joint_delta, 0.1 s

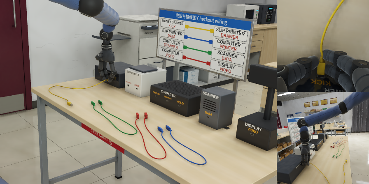R joints 60 54 -79 92 -73 -20 35, 738 -410 853, 7 1 -100, 2 100 1, 6, tips 0 -18 176, 15 7 178, -15 13 178. Torso joints 891. Base. Camera -624 -1896 1426, 70 64 -31, 68 -73 4

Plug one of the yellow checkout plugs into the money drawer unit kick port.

R503495501488502501493494t500520491i500485493m500485494 B500500500
